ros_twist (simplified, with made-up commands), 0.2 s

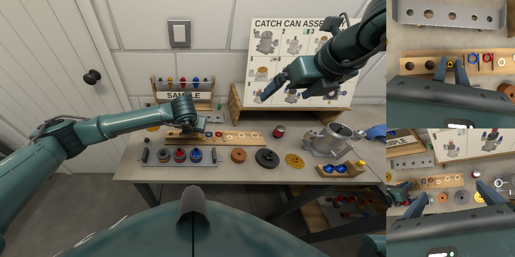R 441 -249 260, 49 5 -87, 9 -100 0, 110. L 510 0 54, 48 -12 -87, -25 -97 -1, 19. Base. Head 0 46. Camera 110 0 471, 70 0 -72, 0 -100 0

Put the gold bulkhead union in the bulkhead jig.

right_twist: {linear: {x: 0.000, y: 0.000, z: 0.000}, angular: {x: 0.00, y: 0.00, z: 0.00}}
right_gripper: {position: 0.110}
left_twist: {linear: {x: 0.000, y: 0.000, z: 0.000}, angular: {x: 0.00, y: 0.00, z: 0.00}}
left_gripper: {position: 0.000}
cmd_vel: {linear: {x: 0.000, y: 0.000}, angular: {z: 0.00}}
head: {pan: 0.00, tilt: 0.00}
